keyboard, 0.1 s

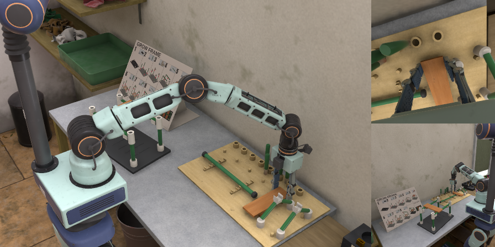R 335 1122 1229, 0 100 -1, 57 -1 -82, 57. Base. Camera 2012, -1 56 83, 100 1 0

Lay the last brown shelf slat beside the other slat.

> a9 r14 w6 x10
